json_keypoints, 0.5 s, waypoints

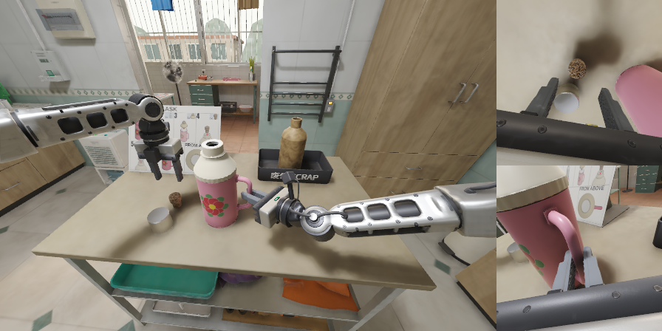R 490 49 104, 59 78 -22, 80 -60 0, 13. L 514 300 132, 0 0 -100, -1 -100 0, 60. Base. Head 6 33. Camera 129 10 443, 83 9 -55, 11 -99 0
{"right": {"points": [419.6, -44.0, 130.6, 477.1, 59.3, 104.4, 503.6, 39.3, 104.2]}, "left": {"points": [514.7, 300.9, 251.5, 514.1, 260.1, 131.7, 514.8, 340.5, 131.3]}, "base": [0.0, 0.0, 0.000], "head": [0.107, 0.579]}

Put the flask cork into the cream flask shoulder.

{"right": {"points": [419.3, -44.0, 129.8, 482.4, 55.4, 104.7, 498.3, 43.3, 104.7]}, "left": {"points": [515.0, 305.8, 162.2, 514.9, 265.0, 42.4, 515.5, 345.4, 42.0]}}
